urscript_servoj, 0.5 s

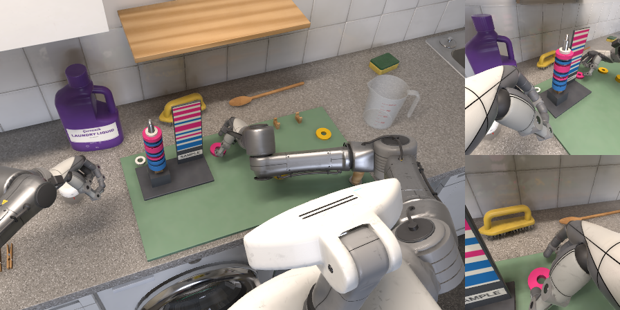R joints 52 46 -69 104 16 -65 128, 730 -121 52, 31 48 -82, 83 -55 -1, 36, tips 13 15 126, 16 87 128, 7 47 80, -11 44 71. L joints 56 82 -57 117 106 -38 28, 596 241 184, -23 -53 -82, -92 40 0, 0, tips 18 -43 122, 20 -56 123, 7 -47 73, -10 -44 65. Torso joints 792. Camera -78 221 1054, 57 -28 -77, -41 -91 3
servoj([0.9022, 0.7972, -1.2082, 1.8166, 0.2832, -1.1272, 2.2259]) # right
rq_move(166) # right
set_thumb([0.013, 0.015, 0.126]) # right
set_index([0.016, 0.087, 0.128]) # right
set_middle([0.007, 0.047, 0.080]) # right
set_ring([-0.011, 0.044, 0.071]) # right
servoj([0.9713, 1.4264, -0.9871, 2.0461, 1.8420, -0.6551, 0.4937]) # left
rq_move(255) # left
set_thumb([0.018, -0.043, 0.122]) # left
set_index([0.020, -0.056, 0.123]) # left
set_middle([0.007, -0.047, 0.073]) # left
set_ring([-0.010, -0.044, 0.065]) # left
set_torso([0.792])

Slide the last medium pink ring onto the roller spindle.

servoj([0.8891, 0.7850, -1.2163, 1.7953, 0.2562, -1.1118, 2.2392]) # right
servoj([0.9715, 1.4261, -0.9868, 2.0454, 1.8434, -0.6561, 0.4929]) # left
rq_move(254) # left
set_thumb([0.018, -0.044, 0.122]) # left
set_index([0.020, -0.053, 0.122]) # left
set_middle([0.007, -0.047, 0.074]) # left
set_ring([-0.010, -0.044, 0.066]) # left
